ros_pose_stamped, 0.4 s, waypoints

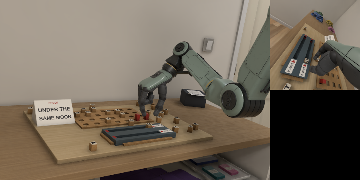R 555 4 85, -1 -1 -100, 31 95 -2, 16, tips 19 31 149, 20 80 150, 8 52 84, -13 48 76. Camera -211 729 398, 75 -62 -22, -61 -78 12
pose: {position: {x: 0.5551, y: 0.0040, z: 0.0853}, orientation: {x: -0.155, y: -0.988, z: 0.008, w: 0.003}}
gripper: {position: 0.0158}
thumb: {thumb_x: 0.0191, thumb_y: 0.0314, thumb_z: 0.1487}
index: {index_x: 0.0204, index_y: 0.0803, index_z: 0.1499}
middle: {middle_x: 0.0080, middle_y: 0.0523, middle_z: 0.0841}
ring: {ring_x: -0.0133, ring_y: 0.0484, ring_z: 0.0763}

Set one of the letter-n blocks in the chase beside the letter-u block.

pose: {position: {x: 0.6480, y: -0.0750, z: 0.0878}, orientation: {x: -0.446, y: -0.895, z: 0.003, w: 0.001}}
gripper: {position: 0.0162}
thumb: {thumb_x: 0.0193, thumb_y: 0.0306, thumb_z: 0.1487}
index: {index_x: 0.0203, index_y: 0.0800, index_z: 0.1498}
middle: {middle_x: 0.0080, middle_y: 0.0526, middle_z: 0.0881}
ring: {ring_x: -0.0133, ring_y: 0.0488, ring_z: 0.0793}
